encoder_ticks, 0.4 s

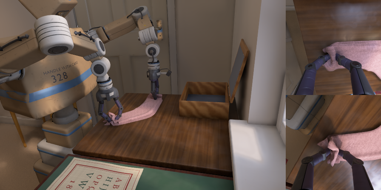R joints 117 -8 -109 106 -62 12 163, 311 -16 18, 3 3 -100, 76 65 5, 14, tips 0 -15 146, 0 15 146. L joints 120 32 -124 107 -61 14 -99, 404 244 18, 1 -7 -100, 14 -99 7, 4, tips 0 9 146, 0 -12 147. Torso joints 332. Base. Camera 816 -663 457, -43 81 -39, 90 43 -10
3378,1962,809,3250,1338,2189,3901,14,0,-15,146,0,15,146,3411,2414,640,3270,1355,2213,922,4,0,9,146,0,-12,147,332,0,0,2048

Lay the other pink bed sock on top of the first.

3374,1953,804,3228,1338,2193,3889,0,0,-8,146,0,9,146,3407,2408,641,3268,1356,2212,926,0,0,-11,136,0,16,131,332,0,0,2048
